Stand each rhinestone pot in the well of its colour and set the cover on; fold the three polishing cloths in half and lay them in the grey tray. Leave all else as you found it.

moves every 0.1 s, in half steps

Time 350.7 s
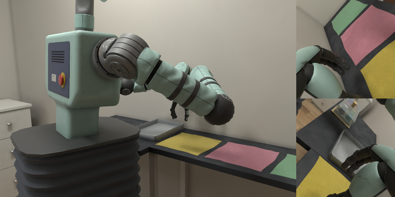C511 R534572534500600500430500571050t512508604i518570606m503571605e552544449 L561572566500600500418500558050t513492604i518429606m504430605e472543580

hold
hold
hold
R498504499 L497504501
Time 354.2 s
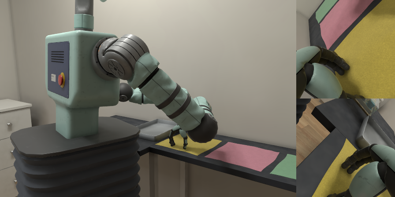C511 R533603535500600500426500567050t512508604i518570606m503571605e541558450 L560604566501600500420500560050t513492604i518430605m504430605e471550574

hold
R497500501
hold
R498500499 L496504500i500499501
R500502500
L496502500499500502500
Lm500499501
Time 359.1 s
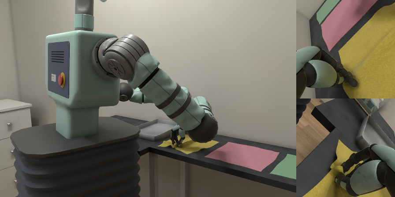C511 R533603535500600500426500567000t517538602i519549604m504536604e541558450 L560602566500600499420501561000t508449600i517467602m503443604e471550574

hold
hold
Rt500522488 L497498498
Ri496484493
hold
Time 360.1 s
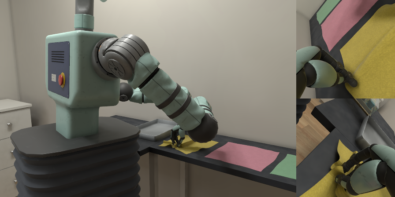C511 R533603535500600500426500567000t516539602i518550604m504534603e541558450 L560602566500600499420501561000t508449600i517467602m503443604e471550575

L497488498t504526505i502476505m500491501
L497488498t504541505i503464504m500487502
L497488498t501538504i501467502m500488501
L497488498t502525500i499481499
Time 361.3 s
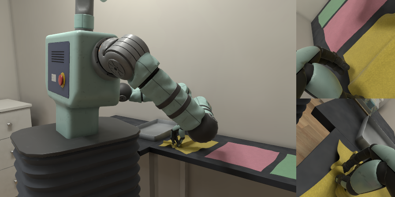C511 R533603535500600500426500567000t516539602i518550604m504534603e541558450 L559597564500600500420501561050t513492604i517429606m504429605e469551576

L493494491
L493494491
L493494491
L492496493
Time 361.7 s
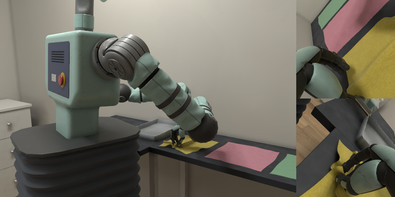C511 R533603535500600500426500567000t516539602i518550604m504534603e541558450 L558596563501600500420501560050t513492604i517429606m504429605e468552576

L496498495502500501500
hold
L498496499500500500500
hold
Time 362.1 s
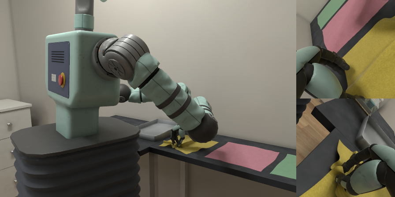C511 R533603535500600500426500567000t516539602i518550604m504534603e541558450 L558596562500600500420500560050t513492604i517429606m504429605e468552576

Ri498482492
hold
L496500500
L497504501
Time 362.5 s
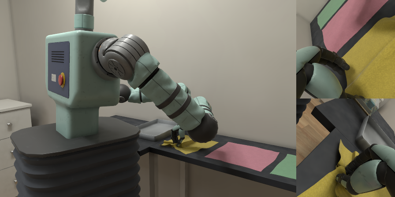C511 R533603535500600500426500567000t517541601i513551604m504531602e541558450 L558597562500600500420500560050t513492604i517429606m504429605e468552576

Rt500520488 L498510499
L498514499498500499500
L497516501
L497516501
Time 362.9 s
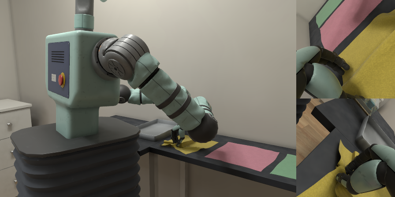C511 R533603535500600500426500567000t517542601i513551604m504531601e541558450 L558601562500600499420501560050t513492604i517429606m504429605e468553575

L498514499
L498510499499500497500
L498506499
hold
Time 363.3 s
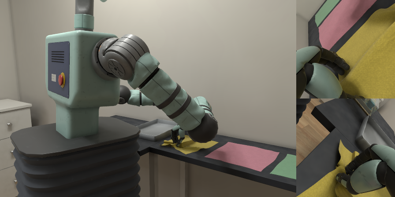C511 R533603535500600500426500567000t517542601i513551604m504531601e541558450 L558603562501600499420502560050t513492604i517429606m504429605e468553574

hold
hold
hold
hold
L497500501
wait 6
Lt499499501
hold
hold
hold
Lt500496500i500503500m500502500
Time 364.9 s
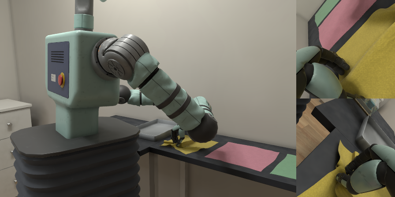C511 R533603535500600500426500567000t517542601i513551604m504531601e541558450 L558603562501600499420501560050t513492605i517429606m504429605e468553574

Lt501485498i500510499m500505499
L498500499t502473494i500517497m500509498
Lt502466491i500520496m500512498
Lt502471490i500518495m500513498
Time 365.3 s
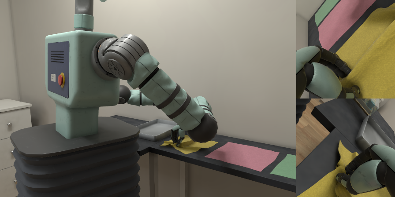C511 R533603535500600500426500567000t517542601i513551604m504531601e541558450 L558604562501600499420501560016t514470601i517445603m504438603e468553574

L497496498t501482493i500514496m500513498
Li499511496m500511498
L496498500t501489496i499513496m500508499
L497500501t501488495i499514495m500506499
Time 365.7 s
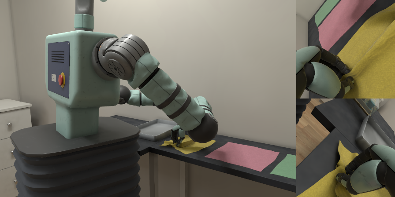C511 R533603535500600500426500567000t517542601i513551604m504531601e541558450 L558604562501600499420502560000t514461599i517451603m504451602e468553574

L498502499t502487494i500515494m500505499
L498502499t502486493i500517494m500506499
L498504499t502485492i499518493
Lt501484492m500505499
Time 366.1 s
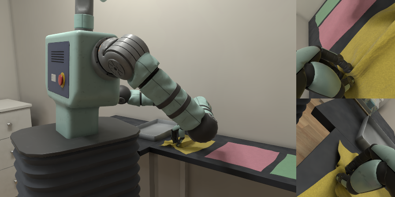C511 R533603535500600500426500567000t517542601i513551604m504531601e541558450 L558604562502600498420502560000t515460599i523454603m503455602e468553574

Lt502483491m501506498
L493502500i493514494
hold
Lm500507497
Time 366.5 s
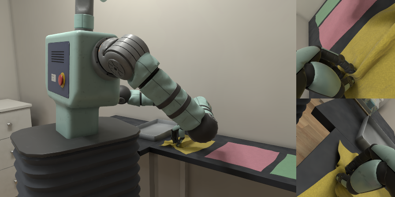C511 R533603535500600500426500567000t517542601i513551604m504531601e541558450 L558604562502600498420502560000t515460600i524455604m504455603e468553574

Lt502482490i493515493
Lm500507497
Lt503481490i494516492
Lt505481490i499519490
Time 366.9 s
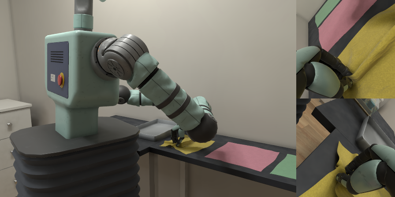C511 R532603535500600500426500567000t517542601i513551604m504531601e541558450 L558604562502600498420502560000t511459600i517453605m503455604e468553574

Lm501508496
Li498520490m500509496
hold
hold
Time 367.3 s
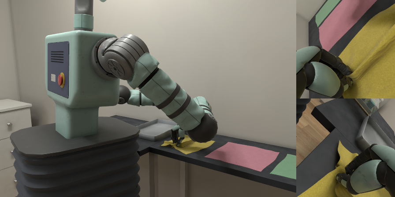C511 R533603535500600500426500567000t517542601i513551604m504531601e541558450 L558604562502600498420502560000t512459600i518453605m503455604e468553574

hold
hold
R500494500t499515491i504485494m500498499 L497500501t504484492i498517492m501507497
R498488499t499513493i504487495m500499499 L497494501t504487494i498515493m501506497
R498482499t498511495i503488496m500501500 L497486501t503488495i498514494
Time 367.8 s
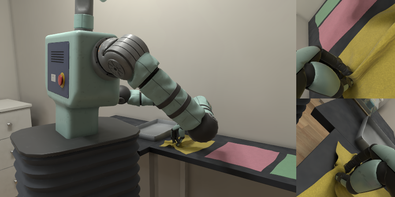C511 R533603535500600500426500567000t519542601i516551605m504530601e542558450 L558603562502600499420502560000t511460601i518454605m503455604e468553574

R498476499t496509496i500489496 L497478501502500501500t503490496m501506498
R498470499t495508496m500501501 L496470500t503491496i499513495m501505498
R498466499i500489496m500501501 L496466500
R498466499t496507497i500490497 L497464501t504491497
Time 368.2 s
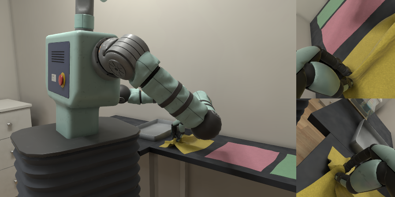C511 R533597535500600500426500567000t519541601i517551605m504532602e544555449 L558598562501600500420501560000t511460601i518453605m503455605e468552576

R498466499 L497464501t503492497i499512495
R498464499t496507497 L498464499
R498462499 L498462499501500503500
R498464499t496507497 L497462501
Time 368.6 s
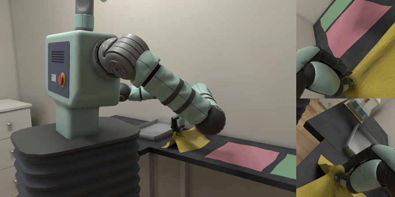C511 R533589535500600500426500567000t519541601i517551605m504532602e547552449 L558590562500600500420500560000t511460601i518453606m503455605e468550578

R498464499 L497462501
R498466499 L497464501
R498466499t496506497 L497466501
R498470499 L497470501
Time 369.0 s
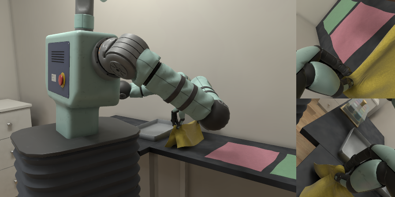C511 R533582535500600500426500567000t519541602i517551605m504532602e550548449 L558583563500600500420500560000t511460601i518453606m503455605e469548580

R498476499i500491497 L497474498
R498482499 L497480498
R497486501 L498486499
R497490501 L498490499
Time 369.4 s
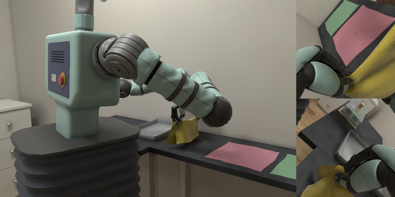C511 R533578535500600500426500567000t519541601i517551605m504532602e551546450 L558579563500600500420500560000t511460601i518453606m503455605e469547581

hold
hold
L497498501
hold
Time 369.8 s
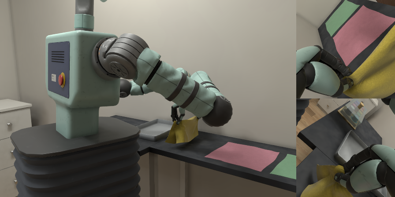C511 R533578535500600500426500567000t519541601i517551605m504532602e551546450 L558579563500600500420500560000t511460601i518453606m503455605e469547581

hold
hold
hold
hold
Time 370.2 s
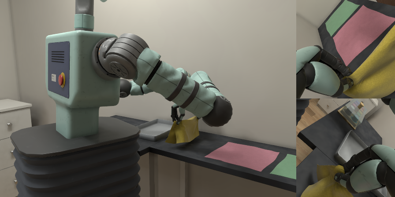C511 R533578535500600500426500567000t519541601i517551605m504532602e551546450 L558579563500600500420500560000t511460601i518453606m503455605e469547581

hold
hold
R496498502 L495496504503500499500
R495498509 L492496509
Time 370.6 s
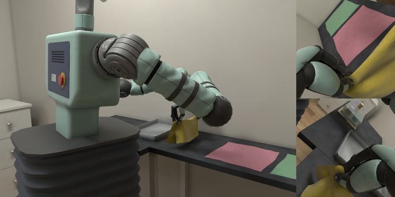C511 R533578535500600500426500567000t519541601i517551605m504532602e551546450 L558579563500600500420500560000t511460601i518453606m503455605e469547582

R492498514 L491498516501498498500
R490498517 L489498523502498497500
R487498522501502498500 L486496529505498496500
R487498527e490508529 L484496532505498496500
